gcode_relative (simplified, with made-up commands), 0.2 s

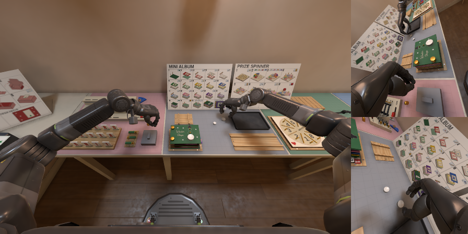R 589 -318 61, 0 0 -100, 76 65 0, 36, tips 15 21 124, 24 72 125, 6 72 125, -10 40 66, -22 39 59. L 464 116 115, 0 0 -100, -50 87 0, 0, tips 15 -42 124, 24 -51 125, 6 -50 125, -10 -41 60, -22 -41 55. Base. Head 0 47. Camera 85 -1 601, 66 0 -75, 0 -100 0

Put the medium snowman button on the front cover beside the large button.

T1 G91 G1 X0.2 Y-0.4 Z-11.2
